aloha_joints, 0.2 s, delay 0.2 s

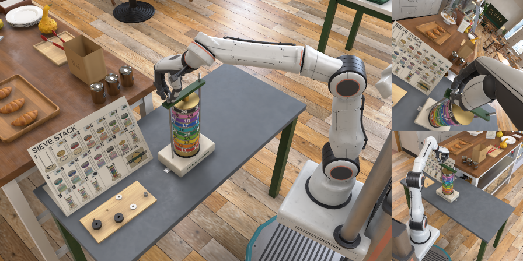R joints -21 5 85 -42 67 21, 657 166 392, 5 0 -100, 98 -20 5, 11, tips 22 50 177, 34 82 178, 9 81 177, -15 61 79, -31 59 72. Torso joints 428. Base. Camera 7 1006 1303, 38 -59 -72, -84 -54 0
[-0.365, 0.087, 1.484, -0.733, 1.167, 0.375, 0.08, 0.022, 0.050, 0.177, 0.034, 0.082, 0.178, 0.009, 0.081, 0.177, -0.015, 0.061, 0.079, -0.031, 0.059, 0.072, 0.428, 0.000, 0.000, 0.000]

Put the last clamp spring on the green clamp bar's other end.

[-0.404, 0.153, 1.390, -0.765, 1.218, 0.385, 0.17, 0.022, 0.044, 0.177, 0.034, 0.088, 0.178, 0.009, 0.088, 0.177, -0.015, 0.058, 0.088, -0.030, 0.057, 0.080, 0.428, 0.000, 0.000, 0.000]
